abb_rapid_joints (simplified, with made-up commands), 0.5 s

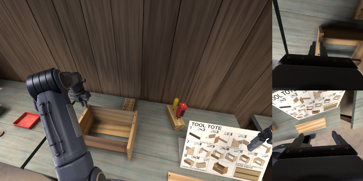R joints 16 5 12 98 -22 77 1, 389 -322 396, -1 0 -100, -1 -100 0, 100. L joints 35 38 -10 71 -11 58 -24, 440 568 203, 0 0 -100, 23 -97 0, 13. Torso joints 590. Base. Head 23 42. Camera 47 30 850, 69 29 -67, 38 -92 0
T_ROB_R: MoveAbsJ [16.2,4.9,11.8,98.4,-21.5,76.5,0.9], v10, fine, tool0;
T_ROB_R: g_MoveTo 99.8;
T_ROB_L: MoveAbsJ [35.3,38.0,-9.5,70.9,-10.5,58.0,-24.4], v10, fine, tool0;
T_ROB_L: g_MoveTo 13.2;
Set_torso [589.8];
Set_base [0.0,0.0,0.0];
Set_head [22.6,42.1];

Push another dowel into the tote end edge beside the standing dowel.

T_ROB_R: MoveAbsJ [16.0,5.0,12.0,98.1,-21.6,76.9,1.3], v10, fine, tool0;
T_ROB_L: MoveAbsJ [37.0,40.7,-7.9,71.3,-12.1,55.2,-23.3], v40, fine, tool0;
Set_torso [588.5];
Set_base [0.1,0.0,0.0];
